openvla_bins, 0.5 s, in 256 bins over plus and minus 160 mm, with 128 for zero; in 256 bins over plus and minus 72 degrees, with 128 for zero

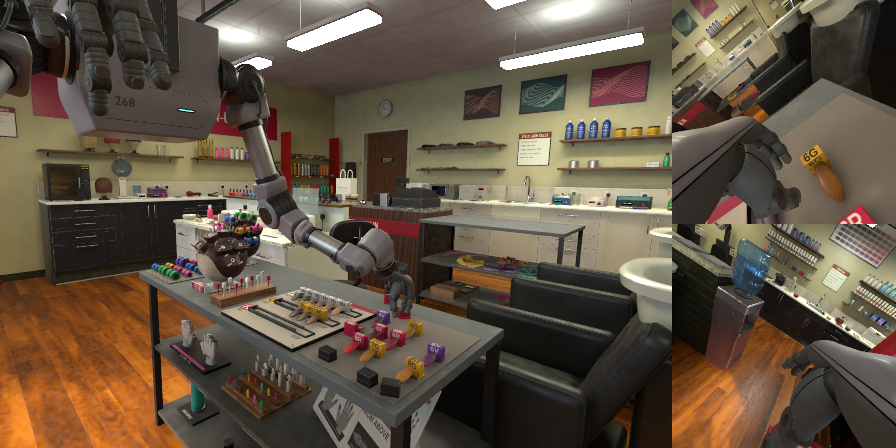R -183 -114 304, 12 98 17, 74 3 -67, 96, tips 15 -12 123, 26 105 124, 5 106 125, -16 106 122, -40 102 103. L 180 242 1007, -2 99 12, -69 8 -72, 32, tips 15 -23 125, 23 -70 126, 5 -70 125, -11 -40 66, -27 -38 59. Base. Camera 431, 1 -99 -13

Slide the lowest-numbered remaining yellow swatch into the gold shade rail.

128 128 128 128 128 128 255 128 128 128 128 128 128 128 128 128 128 128 128 128 128 128 158 137 120 128 128 128 85 128 128 128 128 128 128 128 128 128 128 128 128 128 128 128 128 128 128
